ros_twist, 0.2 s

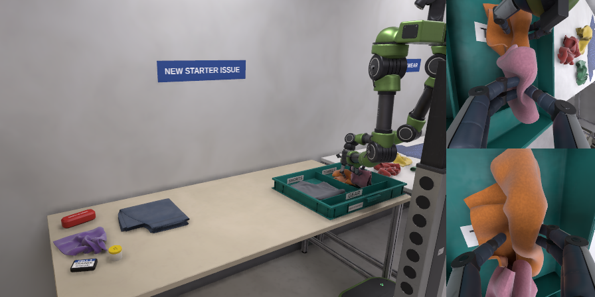R 501 -149 56, 0 -29 -96, 0 -96 29, 46, tips 0 -32 145, 12 31 147, -12 31 146. L 370 -90 128, 25 -59 -77, -14 -81 57, 5, tips 0 13 144, 12 -10 144, -12 -10 144. Base. Camera -822 1582 815, 83 -48 -28, -50 -86 0

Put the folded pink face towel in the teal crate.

right_twist: {linear: {x: 0.001, y: 0.040, z: 0.034}, angular: {x: 0.45, y: 0.03, z: 0.00}}
right_gripper: {position: 0.055}
right_thumb: {thumb_x: 0.000, thumb_y: -0.024, thumb_z: 0.000}
right_index: {index_x: 0.000, index_y: 0.021, index_z: 0.000}
right_middle: {middle_x: 0.000, middle_y: 0.020, middle_z: 0.000}
left_twist: {linear: {x: 0.000, y: -0.002, z: 0.001}, angular: {x: -0.01, y: -0.03, z: 0.00}}
left_gripper: {position: 0.000}
left_thumb: {thumb_x: 0.000, thumb_y: 0.000, thumb_z: 0.000}
left_index: {index_x: 0.000, index_y: 0.000, index_z: 0.000}
left_middle: {middle_x: 0.000, middle_y: 0.000, middle_z: 0.000}
cmd_vel: {linear: {x: 0.000, y: 0.000}, angular: {z: 0.00}}
